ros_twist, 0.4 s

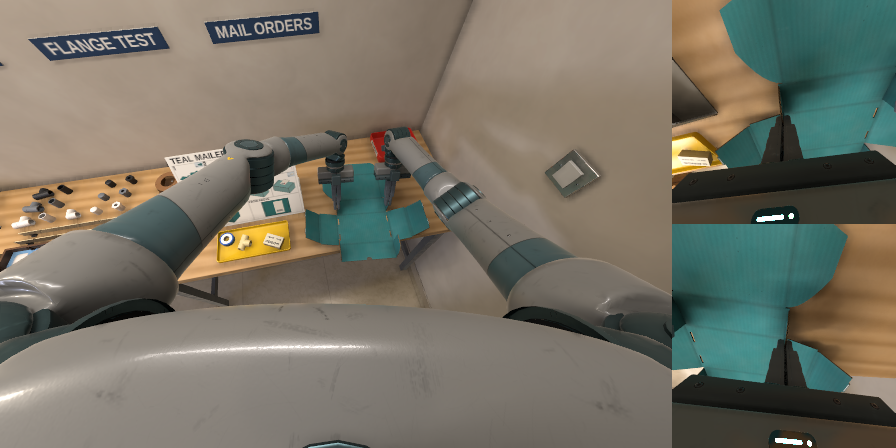R 624 -203 52, -37 -4 -93, 10 -99 0, 2. L 602 6 52, -37 -4 -93, 10 -100 0, 2. Base. Head 1 63. Camera 121 -1 831, 45 1 -89, 2 -100 0

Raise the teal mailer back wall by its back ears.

right_twist: {linear: {x: 0.055, y: 0.023, z: 0.001}, angular: {x: 0.02, y: -0.10, z: 0.22}}
right_gripper: {position: 0.000}
left_twist: {linear: {x: 0.004, y: 0.016, z: 0.003}, angular: {x: 0.02, y: -0.10, z: 0.23}}
left_gripper: {position: 0.000}
cmd_vel: {linear: {x: 0.000, y: 0.000}, angular: {z: 0.000}}
head: {pan: 0.00, tilt: 0.00}
